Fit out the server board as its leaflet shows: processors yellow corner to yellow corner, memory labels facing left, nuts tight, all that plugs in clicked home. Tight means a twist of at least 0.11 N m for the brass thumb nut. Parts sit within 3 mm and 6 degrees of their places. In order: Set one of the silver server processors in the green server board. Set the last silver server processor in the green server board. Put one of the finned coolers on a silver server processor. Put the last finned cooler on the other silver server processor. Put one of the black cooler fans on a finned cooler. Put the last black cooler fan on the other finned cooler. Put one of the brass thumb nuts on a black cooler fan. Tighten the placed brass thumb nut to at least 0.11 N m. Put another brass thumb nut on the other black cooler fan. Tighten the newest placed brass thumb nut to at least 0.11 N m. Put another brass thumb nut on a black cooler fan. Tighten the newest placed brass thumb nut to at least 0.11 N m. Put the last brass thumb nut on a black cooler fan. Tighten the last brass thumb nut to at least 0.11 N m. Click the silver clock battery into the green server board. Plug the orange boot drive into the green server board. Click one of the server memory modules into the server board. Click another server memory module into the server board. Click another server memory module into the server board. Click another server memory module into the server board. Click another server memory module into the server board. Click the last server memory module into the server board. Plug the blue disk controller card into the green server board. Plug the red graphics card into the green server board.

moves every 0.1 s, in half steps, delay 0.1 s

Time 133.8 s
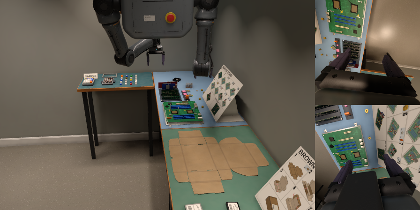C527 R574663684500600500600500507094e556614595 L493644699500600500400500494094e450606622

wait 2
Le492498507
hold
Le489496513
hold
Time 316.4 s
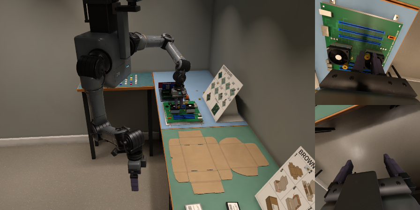C527 R472702472500600500496500400094e423679542 L531706656500600500402500480023e511608720

L500500500500384500500
L500500500500392500485
L498500501500434500500
L500500500500478500500
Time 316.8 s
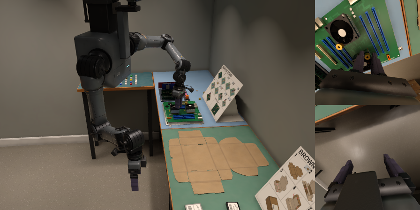C527 R472702472500600500496500400094e423679542 L531706656500600500452500412023e511609720

hold
hold
hold
L500500500500550500500
L500500500500598500500
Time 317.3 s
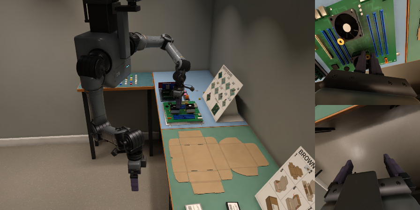C527 R472702472500600500496500400094e423679542 L531705656500600500460500408015e511609720

L500500500500614500500e505490497
L500500500500614500500
L500500500500618500500
L500500500500618500500
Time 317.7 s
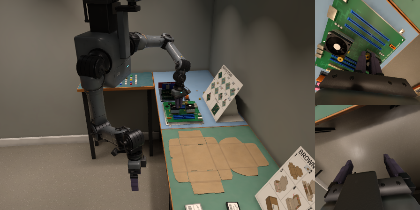C527 R472702472500600500496500400094e423679542 L531705656500600500407500464015e511607720

L500500500500616500500
L500500500500616500500
L500500500500618500500
L500500500500610500510e503494498
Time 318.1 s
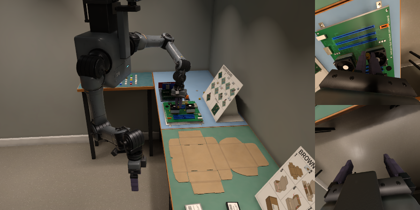C527 R472702472500600500496500400094e423679542 L531705656500600500413500549015e512607720

L500500500500568500508
L500500500500524500500
hold
hold
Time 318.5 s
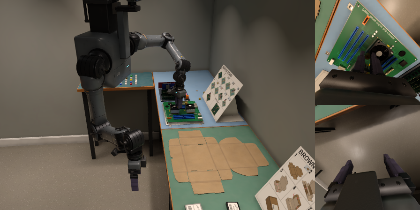C527 R472702472500600500496500400094e423679542 L531706656500600500449500586025e512606720

hold
hold
hold
hold
hold
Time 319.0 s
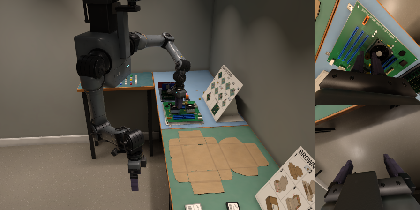C527 R472702472500600500496500400094e423679542 L531706656500600500449500586023e512606720

hold
L500464500
L501430502500494500500
L510430513500468500500
L517448525500442500500
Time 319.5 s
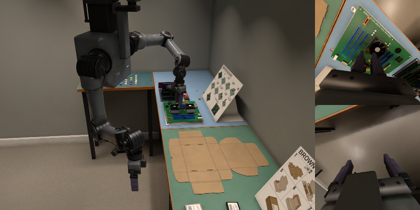C527 R472702472500600500496500400094e423679542 L532696656500600500445500584023e511604721

L521476532500426500500
L522502533500420500500
L522514533501418502500e488492512
L522514533500418500503e487494510
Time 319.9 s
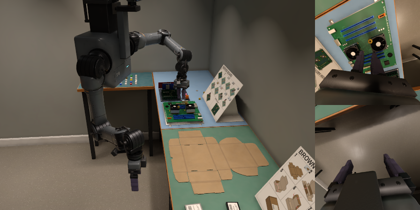C527 R472702472500600500496500400094e423679542 L536692663500600500409500540023e507601725

L525512534500418500500
L523514535500418500500
L524514532500418500500
L524514532500418500500
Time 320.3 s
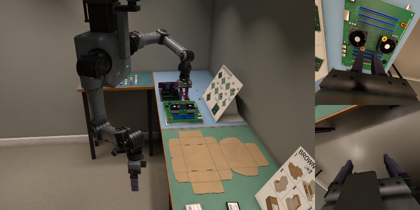C527 R472702472500600500496500400094e423679542 L542695671500600500402500478026e504601727

L524512532500418500500
L523512535500416500500
L523514535500416500500
L522514533502418499500
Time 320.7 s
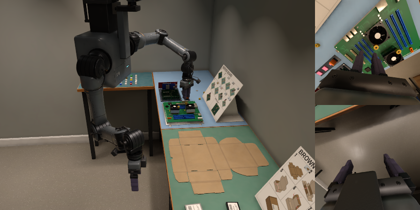C527 R472702472500600500496500400094e423679542 L547698678499600499435499424026e502601728

L524512532502418499500
L524512532500418500500
L522514533500418500500
L522514533500418500503e502498499
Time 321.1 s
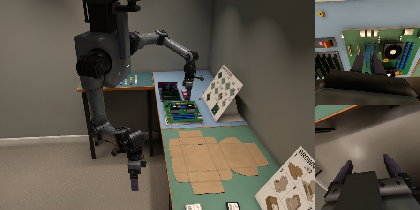C527 R472702472500600500496500400094e423679542 L552701686500600500492500400026e501602729

L524514532500418500500e503498498
L526512533500418500500e503502498
L523512535500418500500e503504498
L522512533502418499500
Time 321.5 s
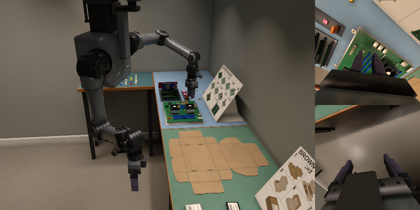C527 R472702472500600500496500400094e423679542 L557704693500600499553500415029e502602728

L522514533502418499500
L522514533500418500500
L524512532500418500500
L523512535500416500500
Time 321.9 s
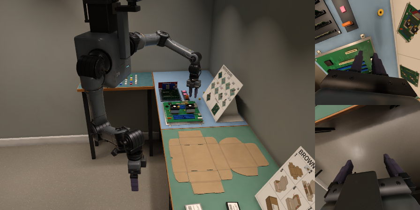C527 R472702472500600500496500400094e423679542 L562707701500600500593500463029e502604728

L524512532500416500500
L522514533500418500500
L524514532500418500500
L523514535500418500503
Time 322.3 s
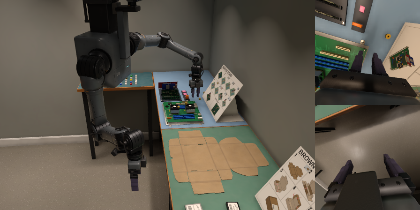C527 R472702472500600500496500400094e423679542 L567710709500600500597500526029e504606726

L524512532500418500500
L523512535500418500500e515508486
L524514532500418500500
L524512532503418501500
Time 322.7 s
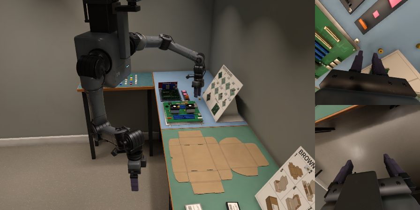C527 R472702472500600500496500400094e423679542 L572713716500600499562501578030e507609723

L521512532501422502500
L520512530500428500500
L517510525502440499500
L511508519502454499500
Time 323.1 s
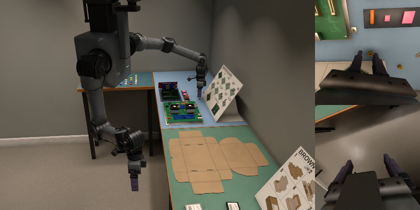C527 R472702472500600500496500400094e423679542 L577716723500600500509500600032e512613718

L506504510500474500500
hold
hold
hold
L502514499
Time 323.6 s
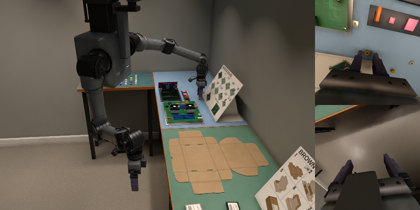C527 R472702472500600500496500400094e423679542 L578716725500600500493500600032e513615716

L502528499
L499532498
L499526498
L500514500
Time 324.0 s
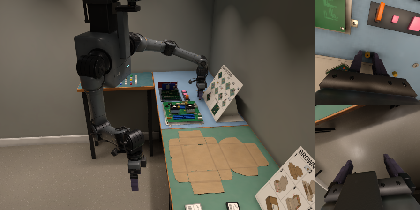C527 R472702472500600500496500400094e423679542 L578721725500600500493500600032e514618714

hold
hold
L500500500500500500477
hold
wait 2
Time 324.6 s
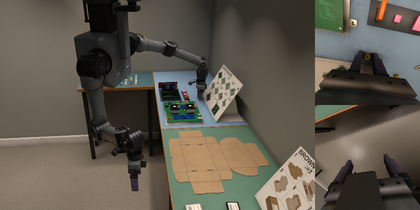C527 R472702472500600500496500400094e423679542 L578723725500600500493500600032e515619713

hold
hold
hold
hold
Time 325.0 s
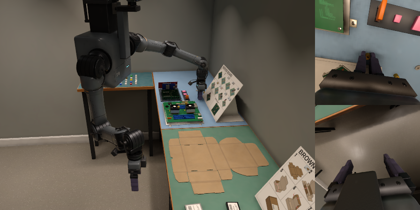C527 R472702472500600500496500400094e423679542 L578723725500600500493500600015e515619713

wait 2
L488474488
L473450474
L453454460
L436470442
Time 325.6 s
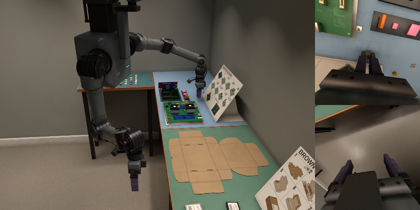C527 R472702472500600500496500400094e423679542 L575716721500600500493500600015e510615719

L427478431
L426478430
L429478430
L429478430
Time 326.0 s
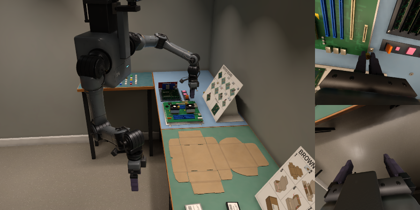C527 R472702472500600500496500400094e423679542 L559711706500600500493500600015e499608729

L429480430
L430480432
L428478433
L428478433
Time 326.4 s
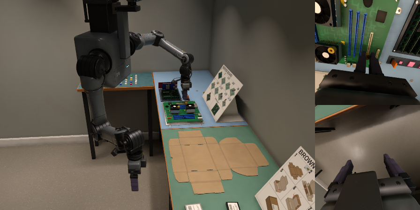C527 R472702472500600500496500400094e423679542 L543706691500600500493500600015e493604733

L430478432
L430480432
L430480437e510500494
L435482441
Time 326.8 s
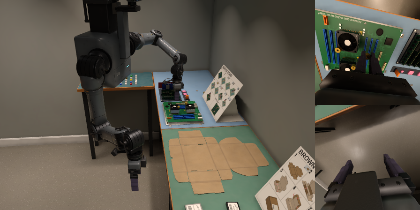C527 R472702472500600500496500400094e423679542 L527701676500600500493500600015e492603734

L456494456
L474510476
L488512488
L494506494
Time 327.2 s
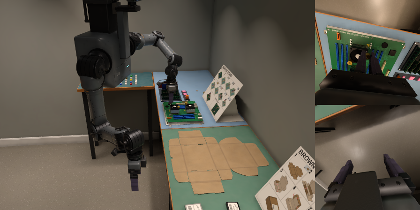C527 R472702472500600500496500400094e423679542 L518701668500600500493500600015e495605732

hold
hold
hold
L501508502
L503516501
